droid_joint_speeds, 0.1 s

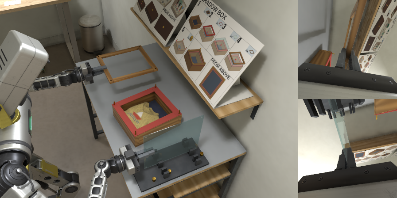R joints 45 44 -75 116 -38 -61 -87, 539 -128 957, 99 13 0, -13 99 0, 3. L joints -32 44 23 124 -18 -18 -25, 447 430 975, 99 13 0, 0 0 100, 11. Torso joints 387. Base. Camera 341 -751 1945, 20 67 -72, 96 -28 0

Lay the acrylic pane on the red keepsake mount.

[0.06, 0.01, 0.03, 0.10, 0.12, -0.05, -0.11, 1.00, 0.00, 0.00, 0.00, 0.00, 0.00, 0.00, 0.00, 1.00, 0.000, 0.000, 0.000, 0.00]
